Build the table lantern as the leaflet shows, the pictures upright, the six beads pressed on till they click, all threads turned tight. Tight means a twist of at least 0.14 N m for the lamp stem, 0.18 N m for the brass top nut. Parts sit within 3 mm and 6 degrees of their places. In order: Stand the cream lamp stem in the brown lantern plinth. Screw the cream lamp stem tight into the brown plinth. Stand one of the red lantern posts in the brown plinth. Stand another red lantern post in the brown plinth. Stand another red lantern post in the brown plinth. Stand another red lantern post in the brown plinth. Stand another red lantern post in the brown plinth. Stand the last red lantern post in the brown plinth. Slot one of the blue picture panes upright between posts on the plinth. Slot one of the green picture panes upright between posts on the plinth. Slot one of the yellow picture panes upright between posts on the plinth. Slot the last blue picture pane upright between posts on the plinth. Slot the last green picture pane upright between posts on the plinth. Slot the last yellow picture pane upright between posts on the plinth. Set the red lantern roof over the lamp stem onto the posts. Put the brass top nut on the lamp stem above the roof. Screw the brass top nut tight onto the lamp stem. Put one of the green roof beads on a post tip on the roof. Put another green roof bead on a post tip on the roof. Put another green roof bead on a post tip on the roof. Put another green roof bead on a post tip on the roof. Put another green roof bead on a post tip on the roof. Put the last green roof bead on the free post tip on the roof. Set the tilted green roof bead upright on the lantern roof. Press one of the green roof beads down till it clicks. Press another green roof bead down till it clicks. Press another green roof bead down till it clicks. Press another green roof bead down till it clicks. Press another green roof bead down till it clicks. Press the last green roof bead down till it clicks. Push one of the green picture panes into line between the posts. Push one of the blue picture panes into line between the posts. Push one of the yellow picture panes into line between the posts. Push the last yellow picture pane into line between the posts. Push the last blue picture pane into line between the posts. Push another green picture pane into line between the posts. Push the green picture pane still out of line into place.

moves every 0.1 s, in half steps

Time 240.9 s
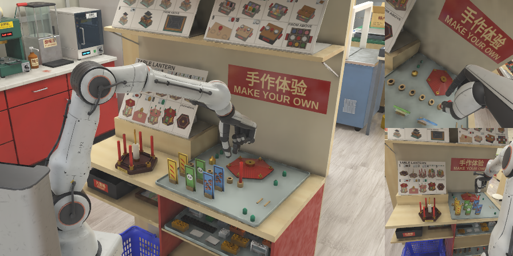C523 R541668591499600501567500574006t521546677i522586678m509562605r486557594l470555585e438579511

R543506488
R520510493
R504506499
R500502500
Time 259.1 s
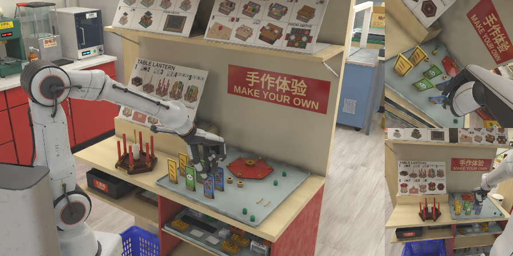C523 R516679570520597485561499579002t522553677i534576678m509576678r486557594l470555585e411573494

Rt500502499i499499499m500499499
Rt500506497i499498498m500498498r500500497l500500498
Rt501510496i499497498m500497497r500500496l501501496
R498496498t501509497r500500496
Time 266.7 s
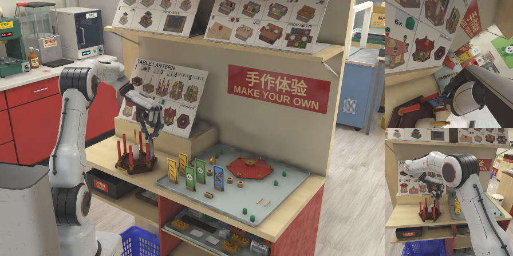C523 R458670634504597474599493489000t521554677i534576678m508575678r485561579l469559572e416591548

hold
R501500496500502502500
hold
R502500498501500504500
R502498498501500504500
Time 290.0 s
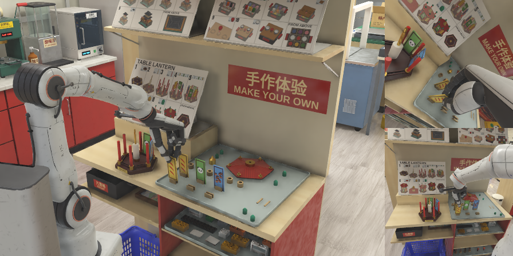C523 R481674595521597484562500579000t521557676i534578678m509578678r486557587l470557579e410574489

R495460493r500501496l500501497
R498476498t501509497i499495498r500501496l500501497
hold
Rr499501496l500501497
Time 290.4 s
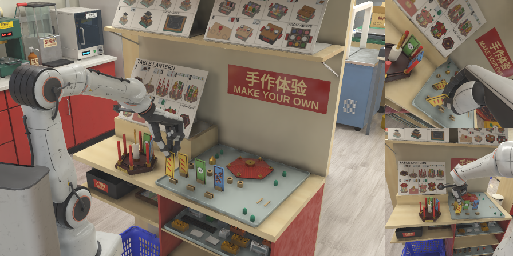C523 R480670594520597484562500579000t521557676i534578678m509578678r486558583l470558575e409574487

hold
R500496500
R500478500m500495497r500502498l500501499
R500456500500498500500
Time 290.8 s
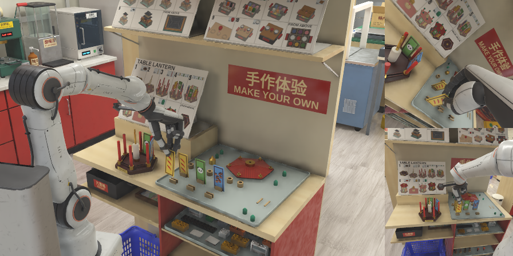C523 R480667594520597484561500579000t521557676i534578678m509578678r486560580l469560573e408574486

R496430509500494500500
R492414523500490500500
R483420548500480500500
R475438569500470500500
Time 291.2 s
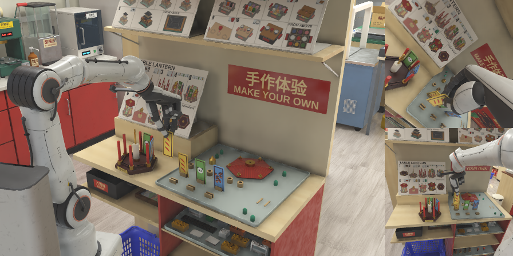C523 R477650602523596487552499586000t521557676i534578678m509578678r486560579l469560573e408574485

R471464580500466500500
R468480584502464500500
R462492582502462500500
R459494578504462501500
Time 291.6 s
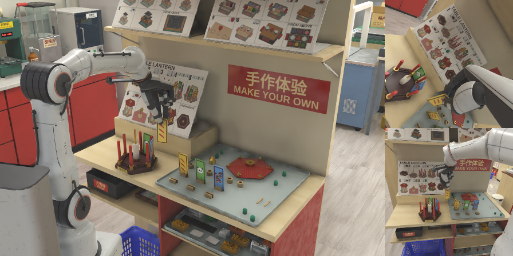C523 R470646620526596493526500597000t521557676i534578678m509578678r486560579l469560573e412573494

R452494572504462501500
R447494565504462503500
R438494562504462503500
R434494557504462501500
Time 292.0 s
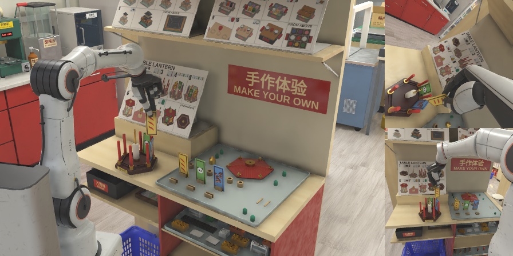C523 R457644635527596501498499600000t521557676i534578678m509578678r486560579l469560573e415574502

R427492551504462501500
R424494547504464503500
R424502545504464503500
R431516540504466503500
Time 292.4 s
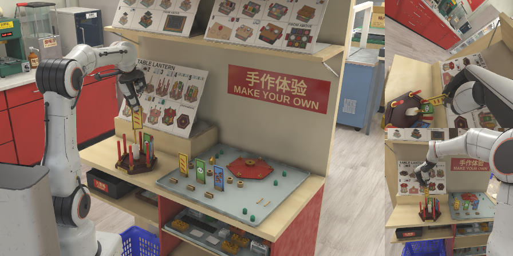C523 R441644646526596510470498595000t521557676i534578678m509578678r486560579l469560573e416574509

R452546528502476502500
R473578513502488502500
R491596502
R498596498
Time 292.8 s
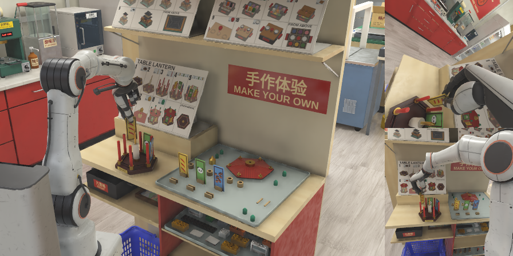C523 R435660650525596512462498593000t521557676i534578678m509578678r486560579l469560573e416576514

R503578494
R503550494502500500500
R501524496
R501510496
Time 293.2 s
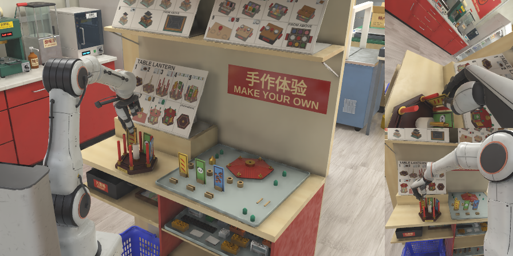C523 R435670650525596513462497593000t521557676i534578678m509578678r486560579l469560573e417576517

hold
hold
R500498498
hold
hold
hold
hold
hold
hold
hold
R501498496
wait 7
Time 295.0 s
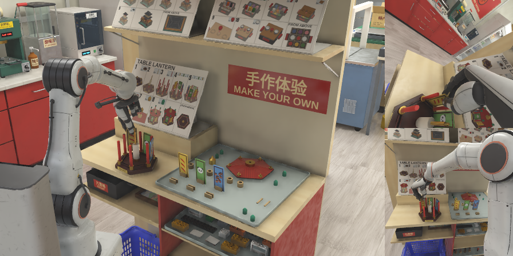C523 R436670649524596513462497593000t521557676i534578678m509578678r486560579l469560573e417576517

R501500496498502500500
R501504494
R501508496
R501508496
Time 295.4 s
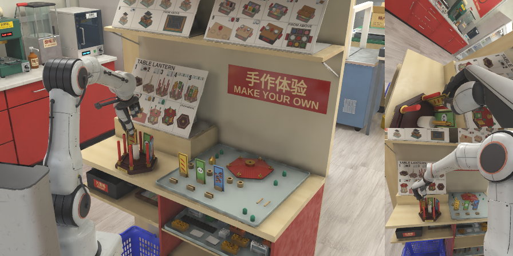C523 R436672649525596512463498593000t521557676i534578678m509578678r486560579l469560573e417576517

R500508498
R500506500
R500504500498500500500
R500502500496500497500
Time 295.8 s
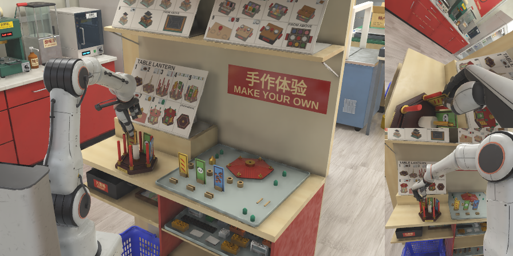C523 R436674649525596510463499593000t521557676i534578678m509578678r486560579l469560573e417577518

R500502502496500497500
R498502502496500499500
R498502502496500499500
R500504502
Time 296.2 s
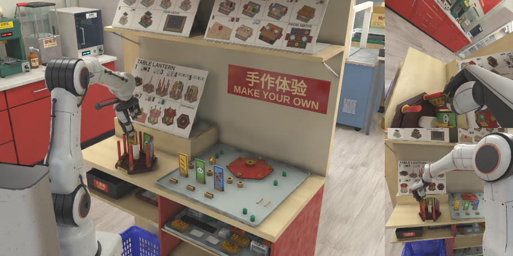C523 R435675650526596508463503593000t521557676i534578678m509578678r486560579l469560573e417577520

R500506500
R500504498t501508497m499494497r499501500
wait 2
R500500498
hold
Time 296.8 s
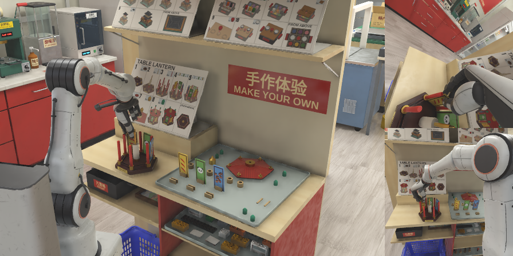C523 R435676650526596508463503593001t521556676i534578678m509578678r485561580l469560573e417577521

hold
Rt501506498i499497499m500496498
Rt500502500i500499500m500499500
Rt500499500i500501500m500501500
Rt500499500i500501500m500501500
Rt500498500i500502500m500502500
Rt500498500i500503500m500503500
Rt500497500i500503500m500503500
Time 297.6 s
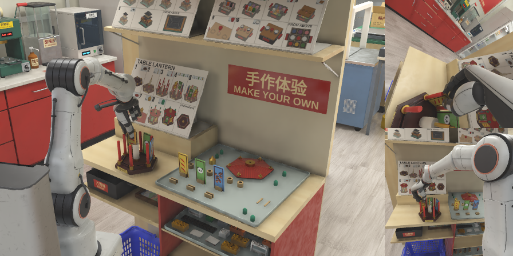C523 R435676650526596508463503593007t521553676i534581678m509581678r485561580l469560573e417577521

Rt500497500m500503500r500498506l500500503
Rt501497500i500502500r500498505l501497507
Rr501496506l501498504
Rr500499507l501497506
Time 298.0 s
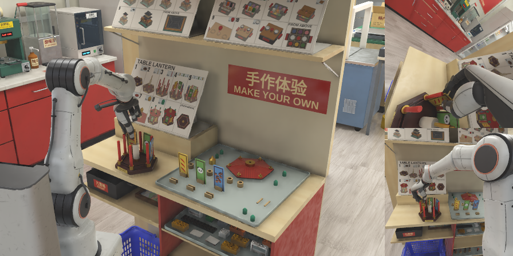C523 R435676650526596508463503593012t521550676i534583678m509583678r486557587l469558578e417577521

Rt500499500
Rr500501505l501498504
Rr500500503l500500502
Rl500500502
hold
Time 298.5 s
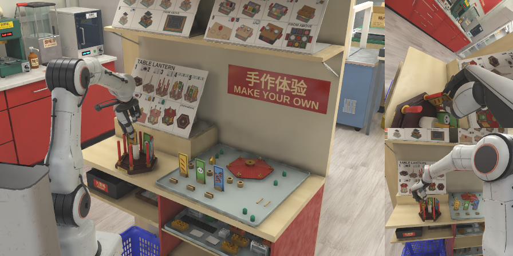C523 R435676650526596508463503593013t521549676i534583678m509583678r486557593l469556584e417577521

R501492496l501500501
R501484496
R500480498
R500476498t500499500i500501500m500501500
